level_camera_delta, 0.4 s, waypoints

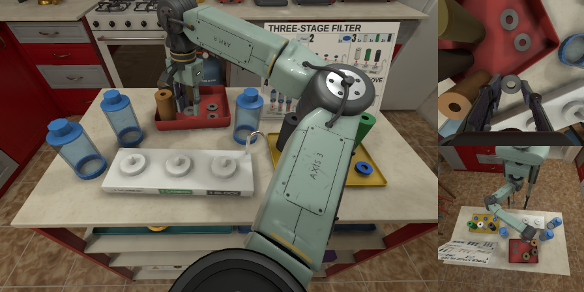R -89 380 503, -1 100 -1, 85 0 -52, 38. Base. Head 13 48. Camera 473, 0 74 67, 100 0 0

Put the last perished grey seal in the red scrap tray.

R507516548501503499495 E499500
